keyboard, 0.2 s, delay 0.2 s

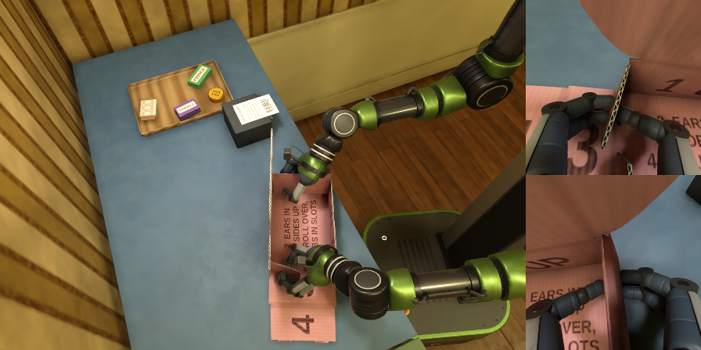R 28 904 506, -58 81 -4, 6 9 99, 16, tips 0 -17 128, 12 15 129, -12 17 129. L 18 904 274, -74 67 7, 5 -5 100, 0, tips 0 6 127, 12 -6 130, -12 -11 130. Base. Camera 921, -3 86 52, 100 3 0

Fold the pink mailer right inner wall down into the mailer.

R> x15 thumb 0 2 -1
